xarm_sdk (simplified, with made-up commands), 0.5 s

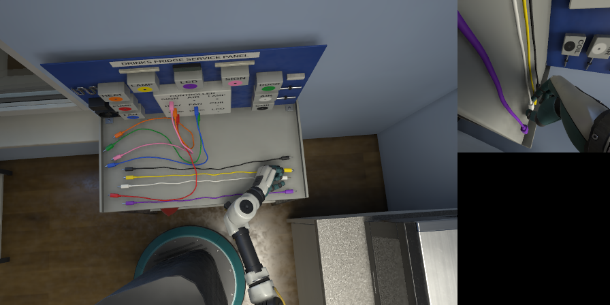R 310 -501 11, -20 -76 -62, 96 -26 0, 9, tips 14 29 124, 15 63 125, 7 44 74, -10 40 66, -22 39 60. Base. Camera 236 -290 1270, 17 -6 -98, -32 -95 0
arm.set_servo_cartesian([309.6, -500.6, 11.2, 179.6, 51.9, 74.5])
arm.set_gripper_position(84)
arm.move_thumb(14.1, 29.0, 124.4)
arm.move_index(15.2, 63.2, 125.1)
arm.move_middle(6.7, 43.8, 74.3)
arm.move_ring(-9.6, 40.4, 66.2)
arm.move_little(-21.6, 39.2, 59.9)
base.move(0.0, 0.0, 0.0)

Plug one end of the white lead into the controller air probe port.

arm.set_servo_cartesian([309.1, -500.5, 6.9, 180.1, 51.6, 74.9])
arm.set_gripper_position(12)
arm.move_thumb(15.1, 36.1, 124.5)
arm.move_index(15.7, 58.8, 125.2)
arm.move_middle(6.6, 43.7, 74.3)
arm.move_ring(-9.6, 40.4, 65.5)
arm.move_little(-21.4, 39.3, 59.5)
base.move(0.1, 0.0, 0.0)
